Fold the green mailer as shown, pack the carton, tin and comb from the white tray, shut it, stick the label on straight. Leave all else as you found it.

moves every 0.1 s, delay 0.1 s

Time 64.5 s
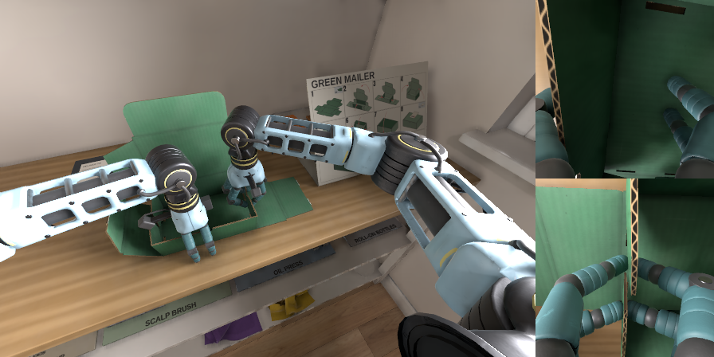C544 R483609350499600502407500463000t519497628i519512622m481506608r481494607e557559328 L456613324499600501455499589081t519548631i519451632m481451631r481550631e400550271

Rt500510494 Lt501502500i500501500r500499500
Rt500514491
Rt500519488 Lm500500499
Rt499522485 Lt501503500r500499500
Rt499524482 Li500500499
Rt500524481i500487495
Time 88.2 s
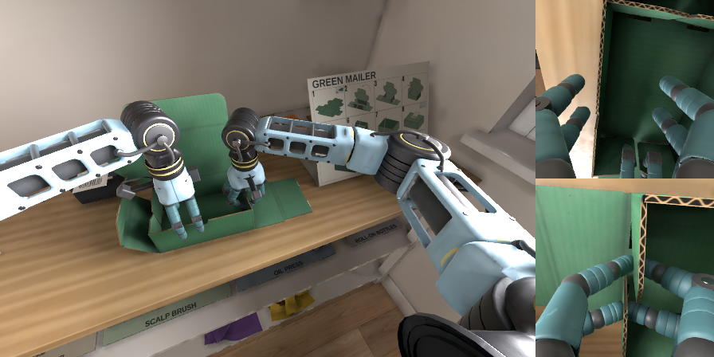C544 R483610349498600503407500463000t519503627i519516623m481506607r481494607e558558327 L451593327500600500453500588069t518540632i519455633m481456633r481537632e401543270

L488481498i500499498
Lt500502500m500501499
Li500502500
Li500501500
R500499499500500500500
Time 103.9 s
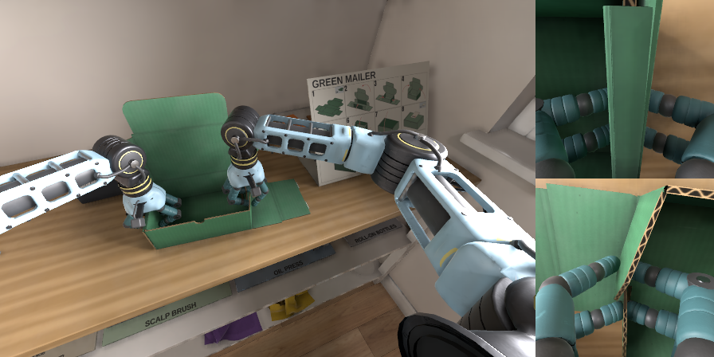C544 R483609350499600500407499463000t519488627i519504615m481506607r481494607e557558328 L428615334500600499404500473010t519514606i519488606m481488606r481513605e396547266

R500486498t500490483i500524494m500530503r500470504 L508487500500500502500t500526521i500469524m500470524r500529525
R500478498t500500487i500508494m500517502r500484502 L510494501499500504500t500537521i500460522m500460522r500540522
R500472498t500504493i500502498m500503500r500497500 L510502501499500506500t500532513i500467513m500467513r500535513
R504471499500500501500t500502498m500501500r500500499 L508509501499500506500r500523504
R523476505499504505500m500501500r500500499 L505511500499500504500t500510500i500489500m500489500r500511500
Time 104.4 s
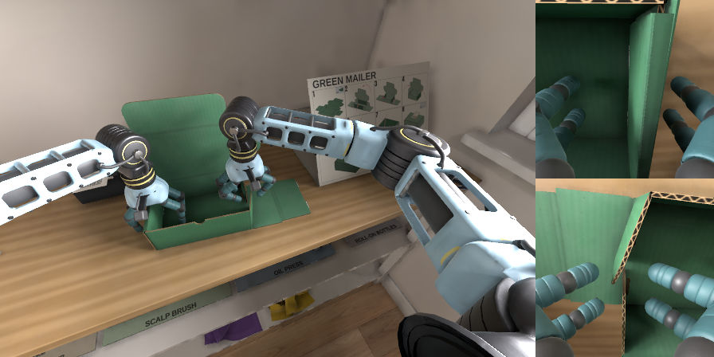C544 R483603349499600500407499463039t518472612i519527611m481527611r481473611e557556328 L430611335497600499404497473095t519556631i519445631m481445631r481555631e398545268

R545483512498508509500m500500501r500500501 L503510499i500496500m500496500
R561497516497509511500m500500501r500500501 L502508499i500498500m500498500
R566510518497508511500m500499500 Li500498500m500498500
R562524517497505508500m500500499
R555534515498503505500
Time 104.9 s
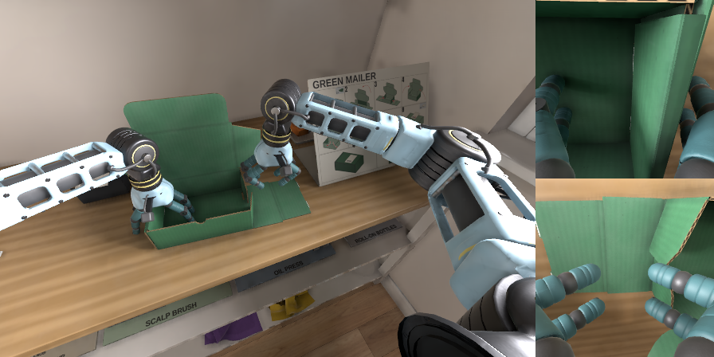C544 R500598354487599498405487471037t519473611i519527611m481527611r481474611e576555324 L431613336495600499404495473112t519566631i519435631m481435631r481566631e399546269

R543538512 Li500498500m500498500
R533537509 L501507499
R520526505500500500500
Li500498499m500498499
hold
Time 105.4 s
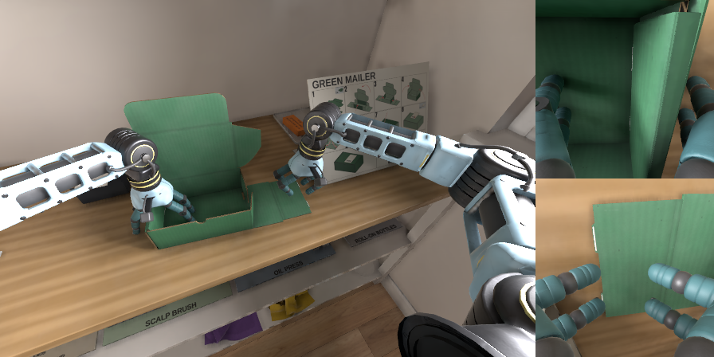C544 R517612360483598496405482474037t519473611i519527611m481526610r481474611e589559317 L431613336496600499404496473112t519566631i519434632m481434632r481566631e399546269

hold
Lm500497499
Li500498499
hold
hold
R500501500 Li500498500
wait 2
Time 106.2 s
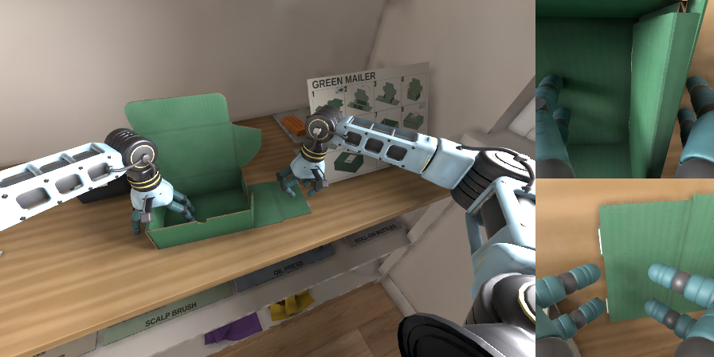C544 R518613360483598496405482474037t519473611i519527611m481526610r481474611e589559317 L431613336496600499404496473112t519566631i519434631m481434631r481566631e399546269

R499508502 Lm500499500
R498514503500499500500
R498515503
R498512502 Li500499499
R496507500
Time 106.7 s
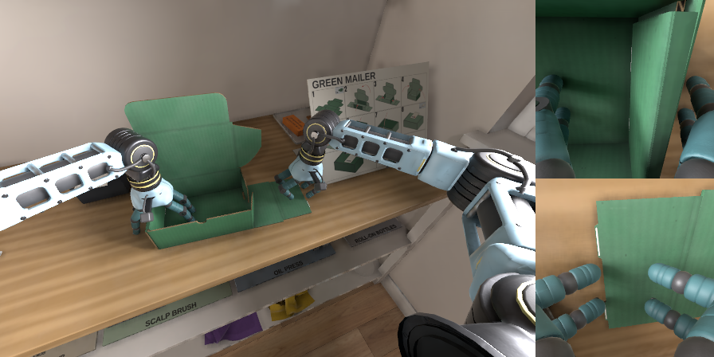C544 R517617360483598496405483473037t519473611i519527611m481526610r481474611e588560317 L431613336496600499404496473112t519566631i519433631m481433631r481566631e399546269

R494503498
R492502498r500499500 Lm500499499
R492502498 Li500499500
R494499498
R494495498
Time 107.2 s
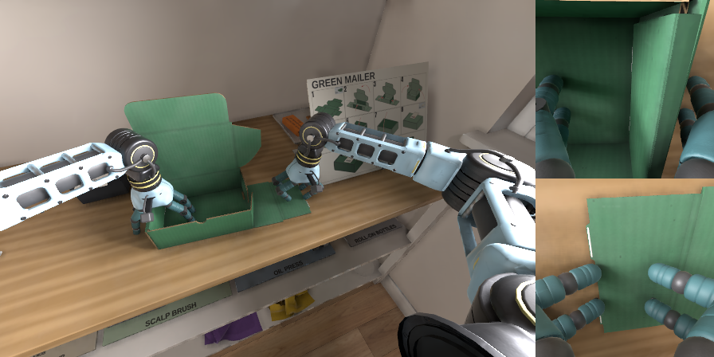C544 R515618360483599496405483473037t519474611i519527611m481526610r481473611e586561318 L431613336496600499404496473112t519566631i519434631m481434631r481566631e399546269

R494491498
R494486498
R492480497
R488475496r500502498 Li500498499
R482472495
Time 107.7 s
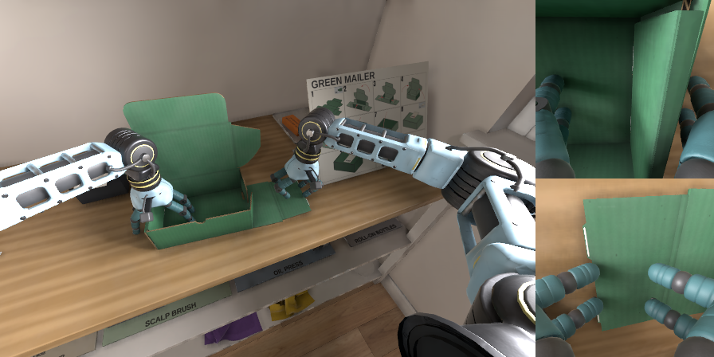C544 R514614360483599496405483473039t519472612i519527611m481526610r481472612e586560318 L431613336496600499404496473112t519566631i519435631m481435631r481566631e398546269

R476471493t500502498r500503497e487490509 Lm500497499
R469474491t500503498 Li500497499
R463479489500500502500
R459487488499500505500t500502498r500502497 Li500496499
R458494488498500509500
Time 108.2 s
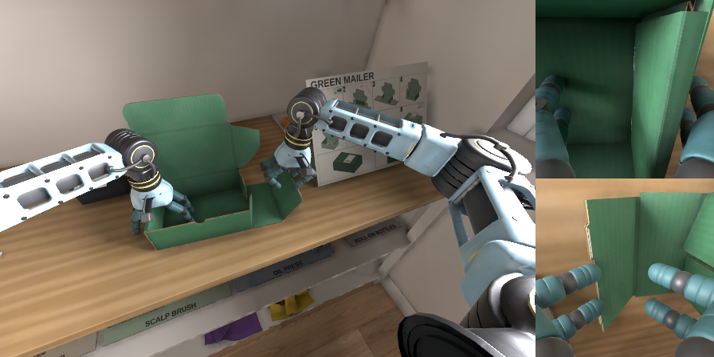C544 R506602358484599496405483473037t519474610i519527611m481526610r481474610e580556322 L431614336496600499404496473112t519566631i519435631m481434631r481566631e398546269

R462502489496500513500t500499501 Li500497499
R466508491496500516500t500498503r500498502
R472514492496500516500t500497504 Lm500501501
R478514494497501514500t500495504r500496503
R488502496499501506500t500493505r500495504 Li500500501m500502502
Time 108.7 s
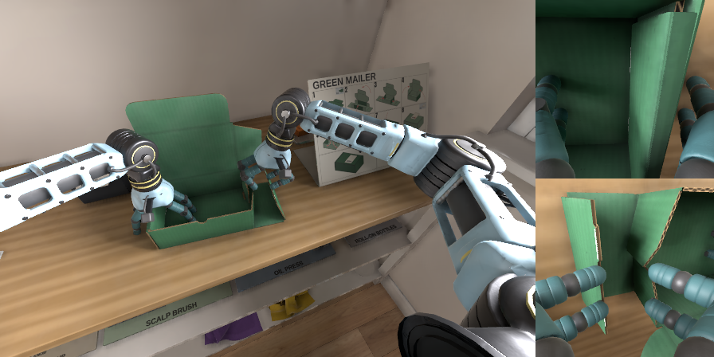C544 R491600353469595492409468473032t518478607i519527611m481526610r481478607e576559324 L431614336496600499404496473112t519566631i519432630m481431630r481566631e399546270

R501488500501500496500t500492505r500494504 Lm500503502
R527483507504500486500t500491505r500494504 Li500501501
R550488513506500479500r500498502 Li500501500m500504501
R563505516506501478500r500500499
R563521517505500481500t500497501r500501499
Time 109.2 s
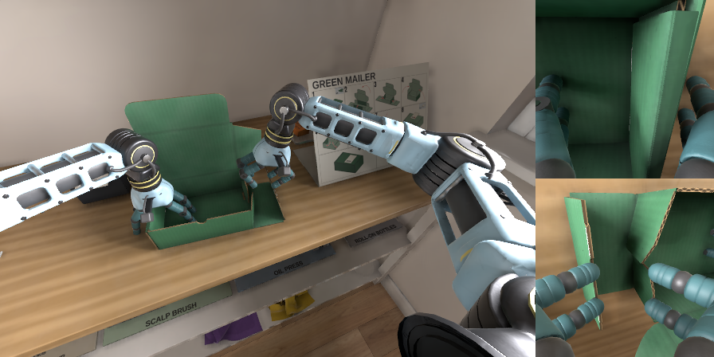C544 R495597354476597495407475473039t519472612i519527611m481526610r481472612e576557324 L431614336496600499404496473112t519566631i519433631m481432631r481566631e399546269

R543529512t500499499 Lm500503501
R520527505501500494500t500502498 Lm500503501
R505519501t500502498
Rt500502498
Rt500501499
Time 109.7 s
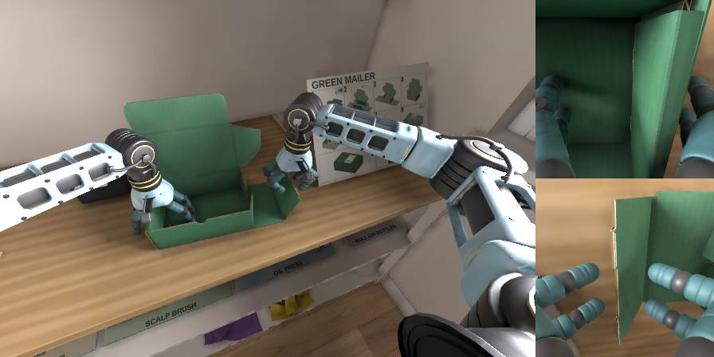C544 R510607359492600499404492472038t519472612i519527611m481526610r481473611e581557321 L431614336496600499404496473112t519566631i519434631m481434631r481566631e399546269

R500501499
hold
hold
R497501499t500503498i500497498m500496499r500503498
R495501499 Lm500504502
R493501499t500503499i500497499
